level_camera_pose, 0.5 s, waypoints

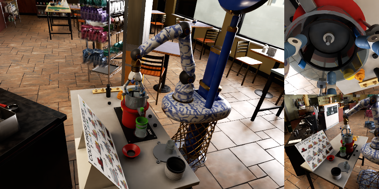R 7 622 1122, 2 100 1, -78 2 63, 85, tips 0 -51 147, 43 25 143, -44 25 147. Base. Camera 878, 4 50 87, 100 -9 0
R502656531502600501422502563085t500500500i500500500m500500500 B500500500

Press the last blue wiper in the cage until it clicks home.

R502660531506600502422504562089t500499501i504502506 B500501500
